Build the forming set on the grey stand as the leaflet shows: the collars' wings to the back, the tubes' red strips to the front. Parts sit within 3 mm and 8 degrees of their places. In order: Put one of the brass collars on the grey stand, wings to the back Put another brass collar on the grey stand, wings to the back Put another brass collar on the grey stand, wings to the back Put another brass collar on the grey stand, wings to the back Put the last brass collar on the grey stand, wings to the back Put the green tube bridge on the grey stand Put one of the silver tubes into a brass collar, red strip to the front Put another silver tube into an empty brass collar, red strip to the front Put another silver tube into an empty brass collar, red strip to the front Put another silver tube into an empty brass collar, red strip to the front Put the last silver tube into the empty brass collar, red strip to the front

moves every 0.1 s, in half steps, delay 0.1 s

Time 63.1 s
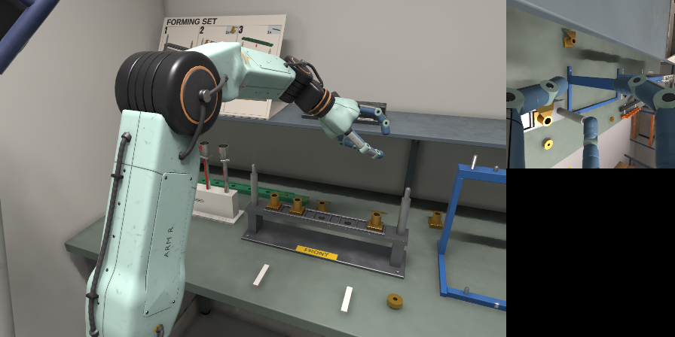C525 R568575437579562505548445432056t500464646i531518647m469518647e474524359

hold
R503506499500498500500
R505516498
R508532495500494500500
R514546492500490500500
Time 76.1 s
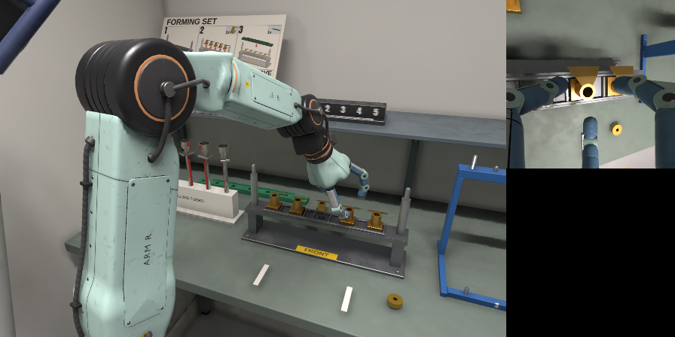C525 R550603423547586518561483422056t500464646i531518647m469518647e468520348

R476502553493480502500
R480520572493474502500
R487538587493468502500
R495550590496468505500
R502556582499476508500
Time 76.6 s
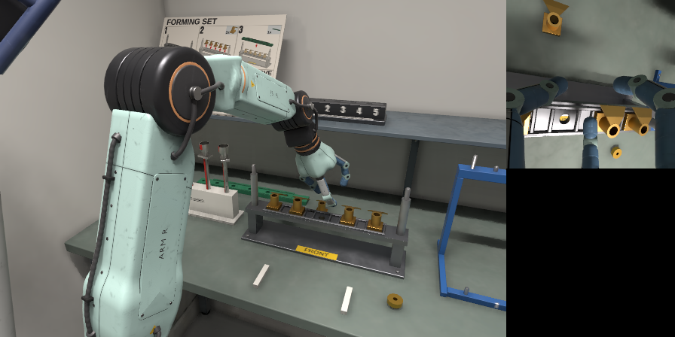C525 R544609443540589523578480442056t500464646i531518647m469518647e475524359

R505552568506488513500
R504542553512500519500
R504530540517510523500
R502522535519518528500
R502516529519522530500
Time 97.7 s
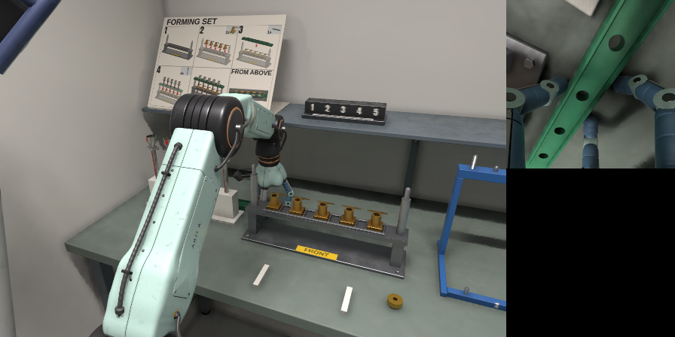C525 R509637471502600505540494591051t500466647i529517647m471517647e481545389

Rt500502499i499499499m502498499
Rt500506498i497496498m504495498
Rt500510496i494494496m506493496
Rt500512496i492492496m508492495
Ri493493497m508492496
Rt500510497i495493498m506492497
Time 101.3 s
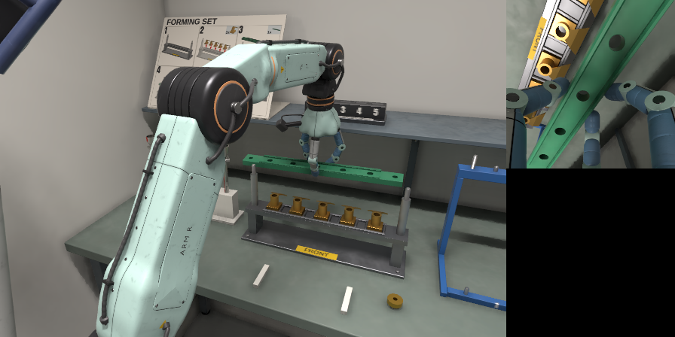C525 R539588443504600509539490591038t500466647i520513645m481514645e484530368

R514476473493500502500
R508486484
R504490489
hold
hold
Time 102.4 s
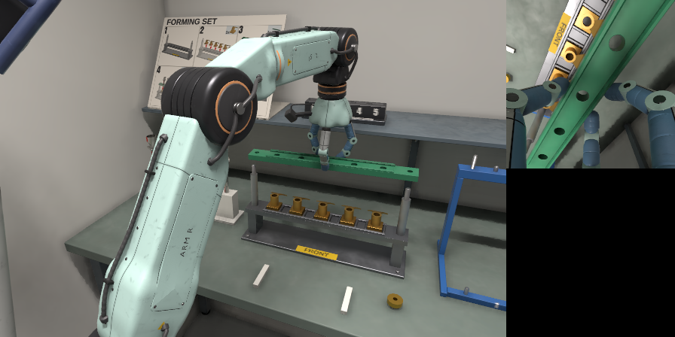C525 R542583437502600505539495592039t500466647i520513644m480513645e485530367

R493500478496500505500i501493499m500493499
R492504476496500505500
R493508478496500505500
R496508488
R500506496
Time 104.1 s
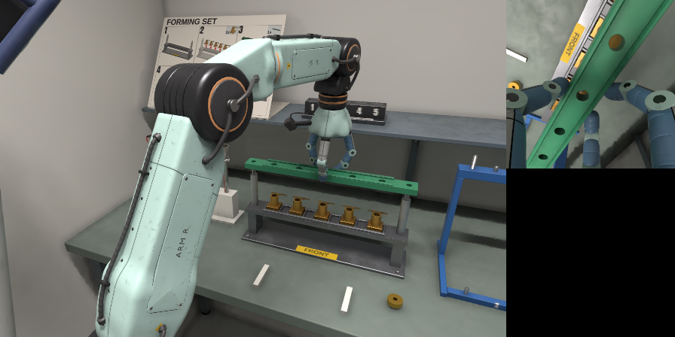C525 R540588431498600501540500592039t500466647i521513644m480513645e483529364

R500508500
R500508500
R502508501
R503510499
R501510498
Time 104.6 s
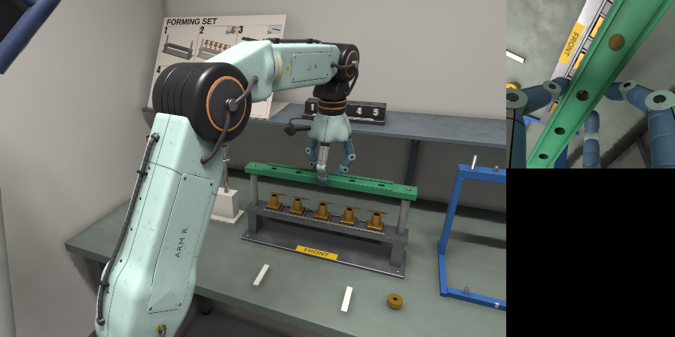C525 R540591431499600502540499592039t500466647i521513644m480513645e483528364

R501510498
R500510500
R500508500
R500498500
hold
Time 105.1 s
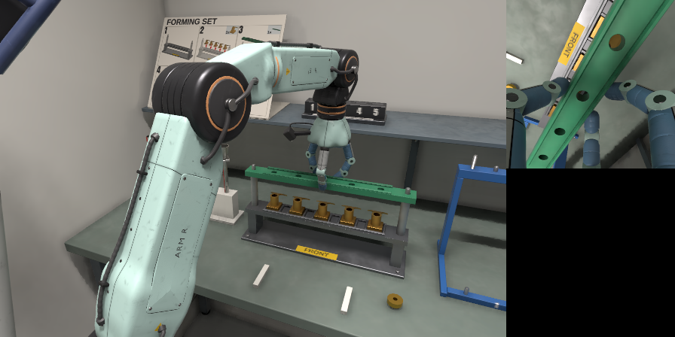C525 R540593431499600502540499592039t500466647i521513644m480513645e483528364

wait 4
R501500498t500511497i499496500m501496499
Rt500505499i500498500m500497500
Rt500499500i501500500m499500500
Rt500497500i503501500m497501500
Rt500495500i505502500m495502500
Rt500491500i513506501m485506501
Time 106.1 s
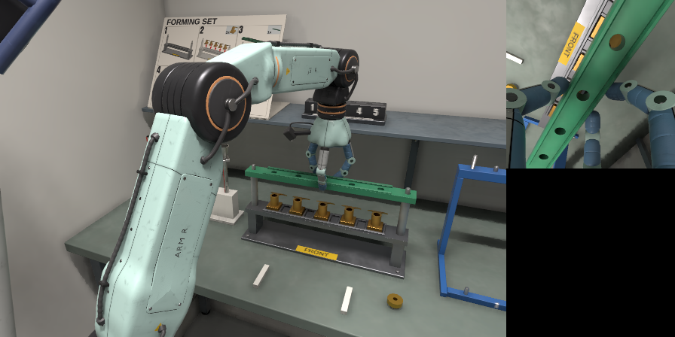C525 R540593431499600502540499592043t500464647i522515645m479515645e483528364

Rt500494500i514506501m484507501
Rt500498500i510504501m489505501
Ri504502501m495502501
hold
hold
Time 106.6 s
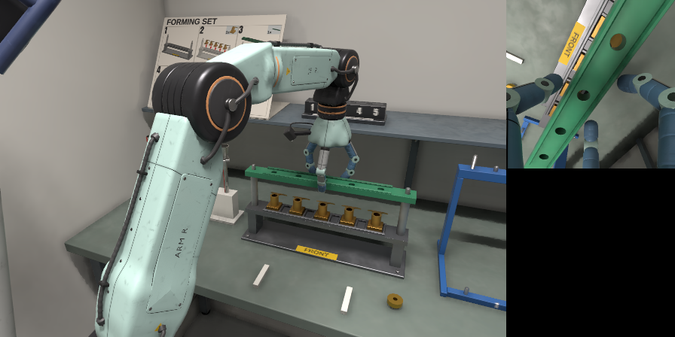C525 R540593431499600501540499592067t500458647i535521647m464521647e483528364

hold
R500494500t500506500i496497500m508495500
R500486500m509495500
R500472500t500506500i496497500m505497500
R499460502502500501500t500506500i495498500m504498500
R496458505i495498500
R495464507504498501500t500504499i496498499m504497499
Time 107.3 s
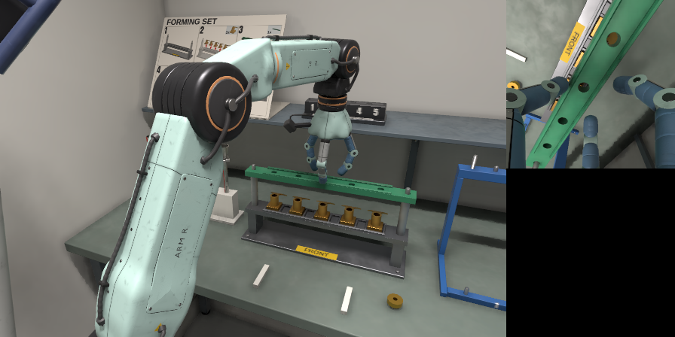C525 R540587431499600502540499592053t500465647i531518647m471517647e483528364

R495476509504498500500t500510497i488493496m513492496
R495484507504498500500t500501500i499499500m500499500
R496492505m497502501
hold
hold
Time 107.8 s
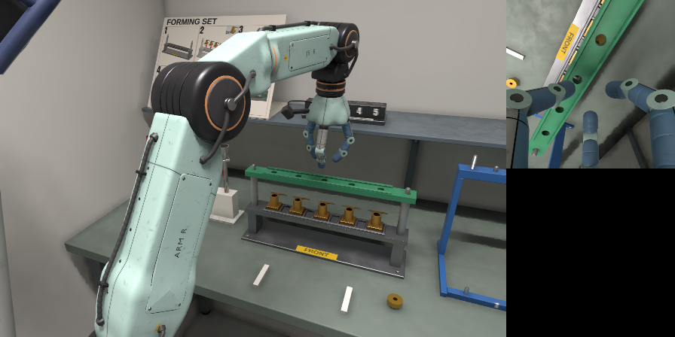C525 R539581433499600505538496592043t500470647i525515646m475514646e483528364

Rt500499500
hold
R500494500
R501484498e501486498
R499474497e501472498
R499466497e501462496
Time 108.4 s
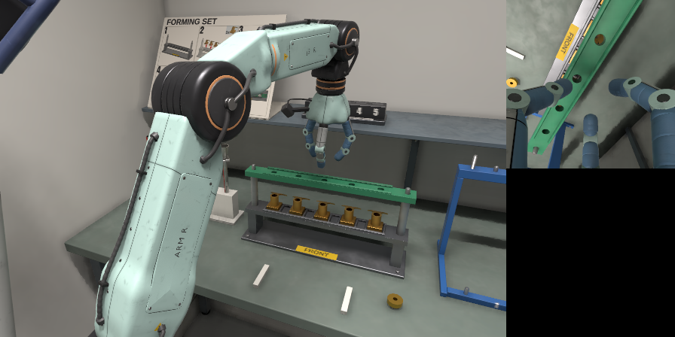C525 R539579433499600505538496592046t500469647i526515646m473516647e483527364

R500460500e503462499
R500452500e504460500
R500452500e504462500
R500456500e503462499
R499460502e503460499
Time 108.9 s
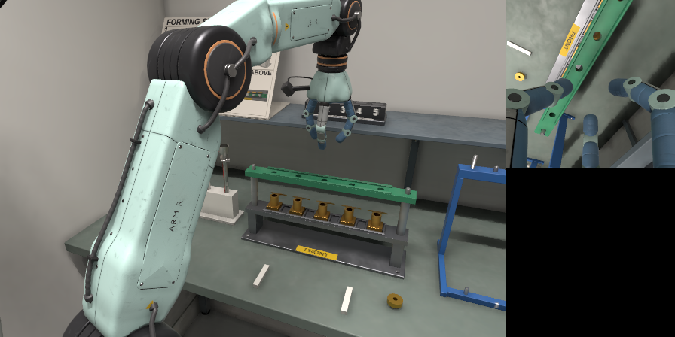C525 R539567433499600505538496592046t500469647i526515646m473516647e484517363

R501462503e503460499
R502460501e502460501
R502458501e502462501
R500460500e500462500
R500462500e500462500
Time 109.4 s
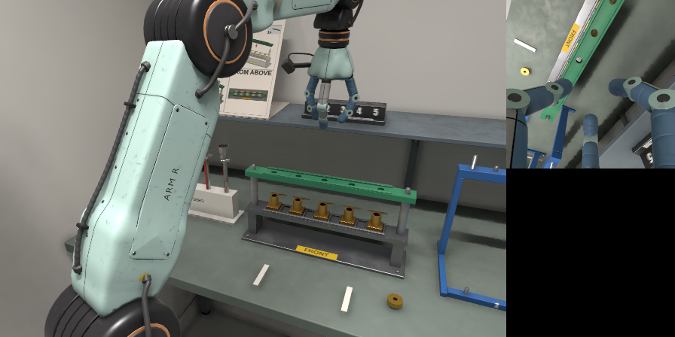C525 R539556433499600505538496592046t500469647i526515646m473516647e484506363

R499462502e502462501
R501460503e502460501
R502460501e500458500
R500458500e500458500
R500456500e500458500
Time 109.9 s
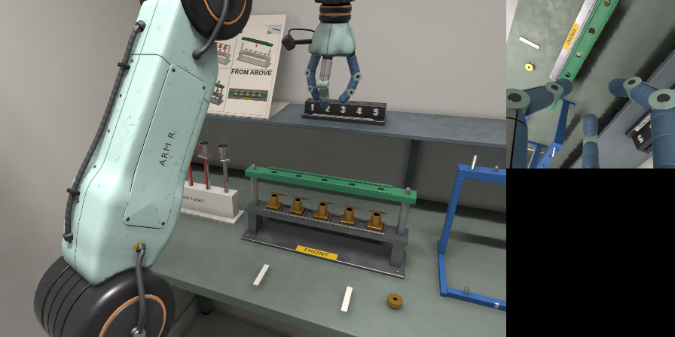C525 R539545433499600505538496592046t500469647i526515646m473516647e484495363

R500456500e500456500
R500456500e500452500
R501456503e498450499
R501454503e498448499
R500458500e499446497
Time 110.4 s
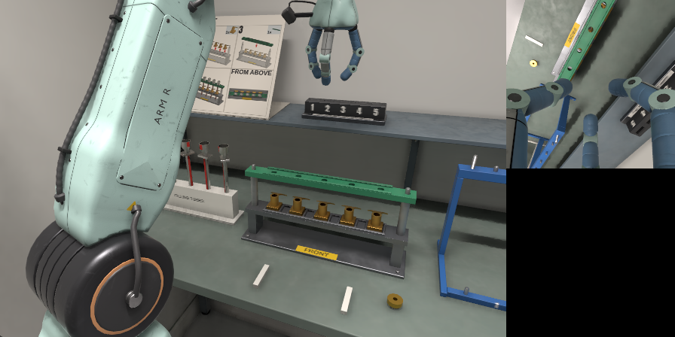C525 R539533433499600505538496592046t500469647i526515646m473516647e484483363

R500458500e497446497
R500458500e497444497
R500468500e497442497
R500480500e497448497
R500490500e499470497
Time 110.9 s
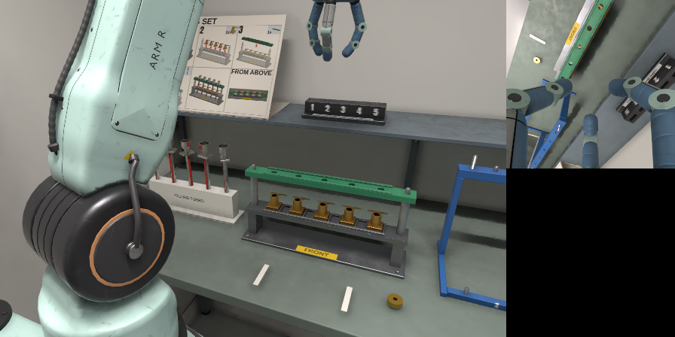C525 R539522433499600506538495592046t500469647i526515646m473516647e484468363

R501500498
R498502495
hold
hold
hold
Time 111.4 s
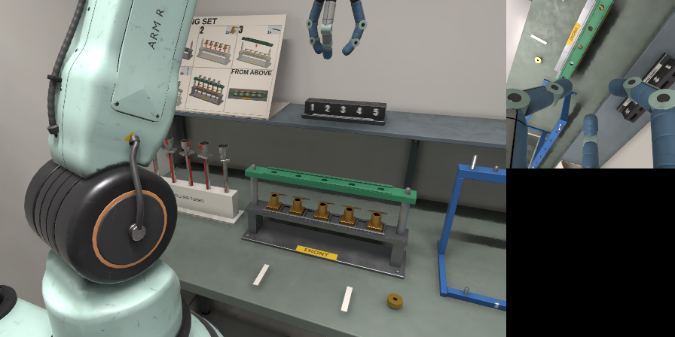C525 R539521432499600505538496592046t500469647i526515646m473516647e484464362

R496504505500498500500
R487508506500494500500
R477518511500488500500
R467530520498484499500
R454542526499478497500
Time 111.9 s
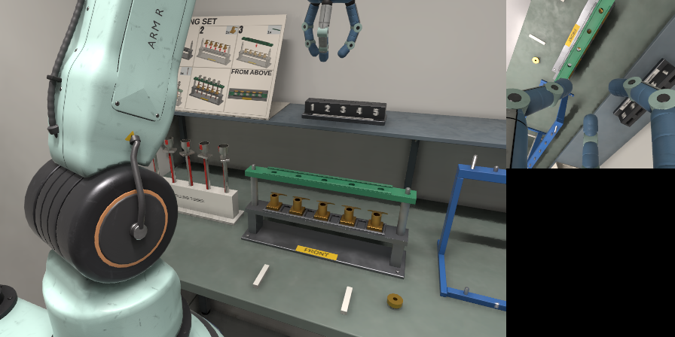C525 R536524434498600505534496594046t500469647i526515646m473516647e483464362

R441552532501472498500
R431560536499466497500
R423568540498462499500
R420572543498460499500
R420572543501460498500
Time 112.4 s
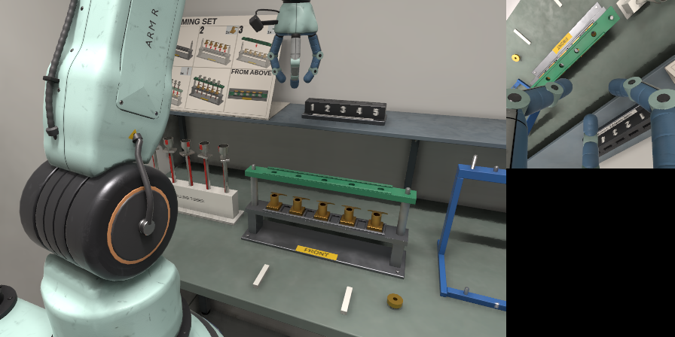C525 R519539443499600503506497600046t500469647i527515646m473516647e478464365

R418574544500458500500
R418574544498458499500
R420574543498460499500
R421572541500462500500
R429566538500464500500
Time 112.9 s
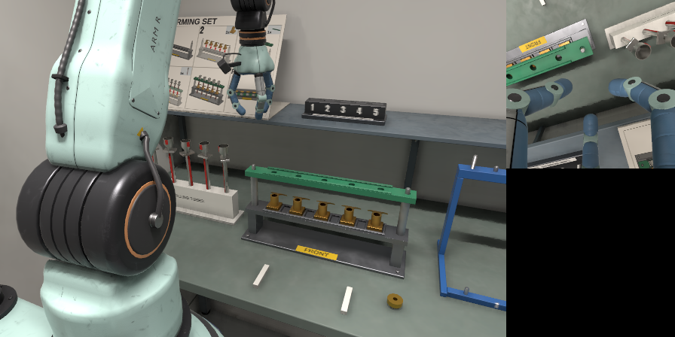C525 R497560454500600500467499595046t500469647i527515646m473516647e474467375

R436556534500468500500
R450544526500476500500
R463534520500482500500
R476522514500486500500
R484514509502492501500
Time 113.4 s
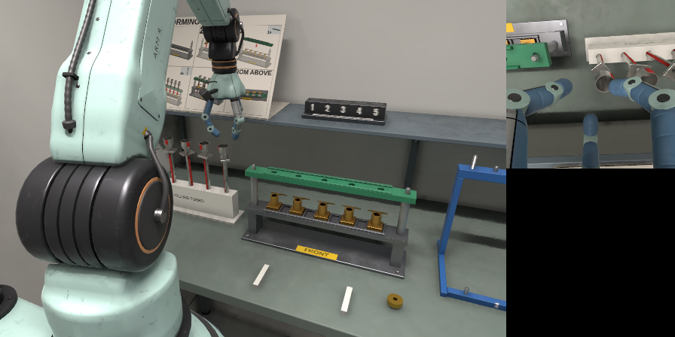C525 R481574462500600499443501582046t500469647i527515646m473516647e469473385

R492506504
hold
R500500500
hold
hold
R500500500500502500500
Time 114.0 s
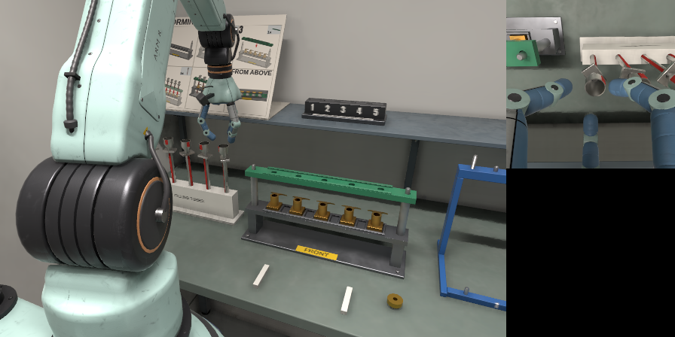C525 R479576464500600500440500580046t500469647i527515646m473516647e469474386

R500500500500508500500
R500500500500514500500
R499500502500518500500
R499502502499524502500
R499502502499532502500
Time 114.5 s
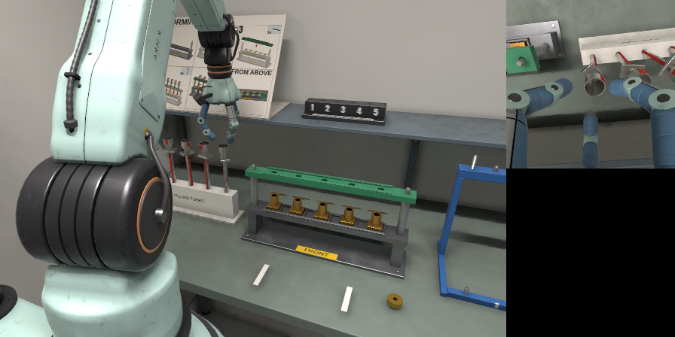C525 R478576464500600500453500588046t500469647i527515646m473516647e469474386

R499504502500540500500
R497504501500548500500
R497506501500550500500
R497508501500550500500
R499510502500548500500
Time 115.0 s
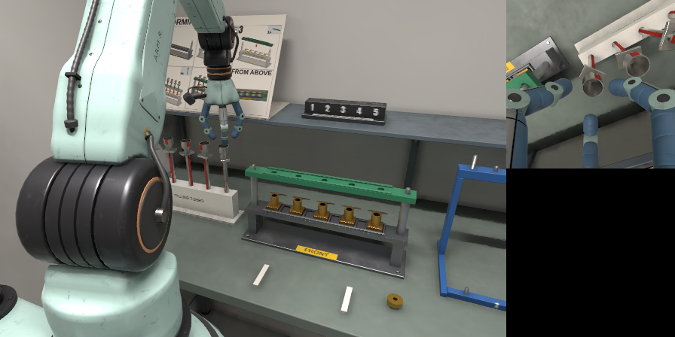C525 R478578464500600500489500599046t500469647i527515646m473516647e469474387

R499510502500542500500
R497512501500534500500
R497514501499528502500
R499518502499520502500
R499522502500512500500
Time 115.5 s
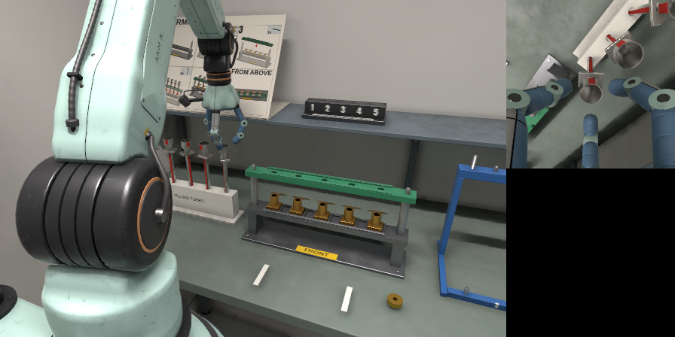C525 R478581464499600500523501597046t500469647i527515646m473516647e469476388

R500520500500506500500
R500514500
hold
R500502500
hold
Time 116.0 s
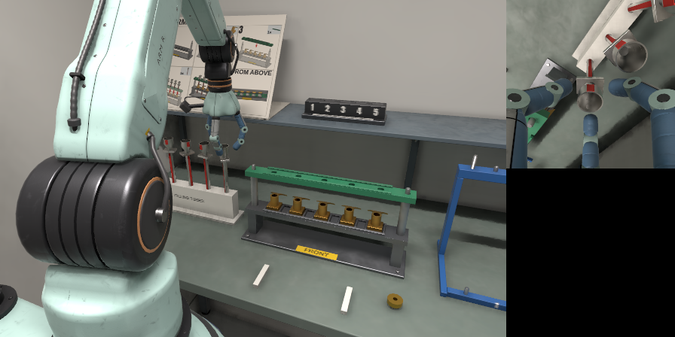C525 R478585465499600500527501596046t500469647i527515646m473516647e469477390

hold
Rt500512500i490494500m511494500
hold
Rt500513500i490494500m511493500
Rt500504498i495497498m506497497
Rt500512494i485491492m515491491
Rt500521488i474485482m526485482
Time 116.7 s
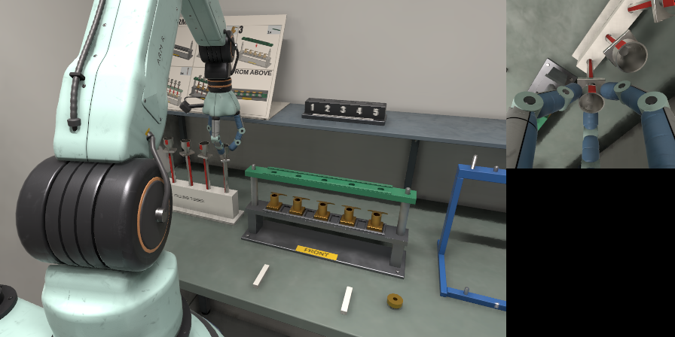C525 R478585465499600500527501596025t500481647i518510647m482510647e469477390

Rt500525486i470483478m530483478
Rt500525486i469483478m530482478
Ri469483478m530482478
Rt500524486
hold
R500496500
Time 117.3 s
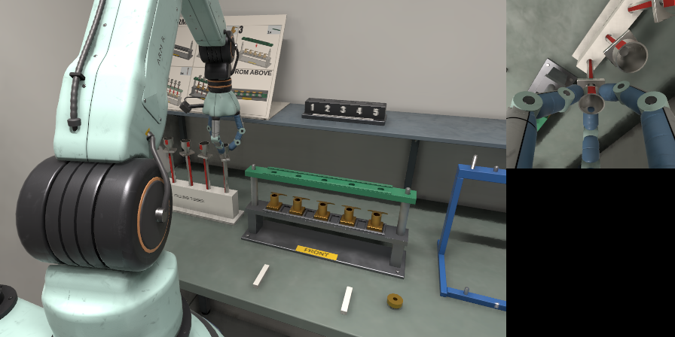C525 R478585465499600499527501596021t500482645i517509645m484510645e469477390

R500488500
R500474500
R501460498
R500450500
R500442500
